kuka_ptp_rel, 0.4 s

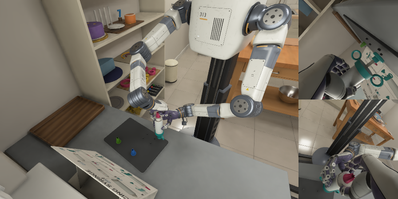R joints 62 8 -80 60 96 -100 -120, 469 -14 209, -2 0 -100, -99 13 2, 35, tips 15 20 125, 24 70 125, 6 69 125, -10 40 66, -21 39 60. L joints 31 14 -106 76 -71 -71 31, 469 -16 129, 96 27 4, -27 96 5, 36, tips 15 -20 124, 21 -71 125, 4 -71 126, -12 -72 121, -28 -69 109. Torso joints 897. Camera 840 399 787, -47 -61 -64, -76 65 -6

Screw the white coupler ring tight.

R: PTP_REL {A1 -0.03, A2 0.18, A3 0.04, A4 0.19, A5 0.00, A6 0.00, A7 -0.01}
R: GRIP(17.9)
R: SET_thumb({thumb_x 1.1, thumb_y 17.0, thumb_z -3.3})
R: SET_index({index_x -1.0, index_y -5.3, index_z -0.9})
R: SET_middle({middle_x 0.0, middle_y -1.4, middle_z -1.1})
R: SET_ring({ring_x 0.0, ring_y -0.1, ring_z -3.0})
R: SET_little({little_x 0.2, little_y 0.1, little_z -2.5})
L: PTP_REL {A1 -0.01, A2 -0.07, A3 0.00, A4 -0.03, A5 0.03, A6 -0.01, A7 -0.08}
L: GRIP(20.9)
L: SET_little({little_x -0.2, little_y 1.4, little_z 0.0})
